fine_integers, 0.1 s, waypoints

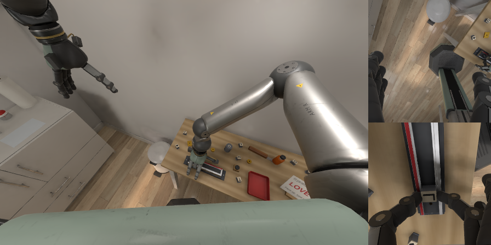R 371 -87 51, 2 -1 -100, -90 44 -2, 18, tips 0 -20 145, 23 81 144, 0 17 146, -23 77 145. L 489 301 464, 0 0 -100, 0 -100 0, 126, tips 0 76 145, 23 -74 147, 0 -74 147, -23 -74 147. Base. Camera 130 -2 726, 61 -3 -79, -4 -100 0
37133,-8664,5068,-16575,26556,-287,1843,0,-1957,14513,2303,8141,14364,0,1656,14645,-2303,7748,14481,48872,30087,46358,31403,-3,-32,12610,0,7572,14487,2303,-7406,14654,0,-7406,14654,-2303,-7406,14654,0,0,0

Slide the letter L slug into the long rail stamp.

37475,-8766,5893,-16610,26575,-181,2224,0,-2243,14517,2303,8224,14358,0,1944,14659,-2303,7755,14475,48895,30082,46359,31411,-4,-14,12610,0,7572,14487,2303,-7406,14654,0,-7406,14654,-2303,-7406,14654,6,11,3
